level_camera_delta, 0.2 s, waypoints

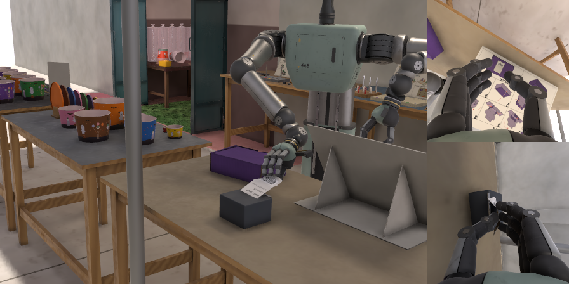R 191 505 1527, -45 32 -84, -27 -94 -21, 0, tips 0 -6 144, 23 6 145, 0 8 147, -23 5 146. L 553 455 1699, -40 89 -21, 82 24 -52, 22, tips 0 21 145, 23 -19 146, 0 -19 146, -23 -19 146. Base. Camera 625, 0 25 97, 100 -1 0

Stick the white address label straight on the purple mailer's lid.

R491467510500493500500t500505498i500499499m500494498r500499499 L500500500500500500499t500500500i500500500m500500500r500500500 B500500500
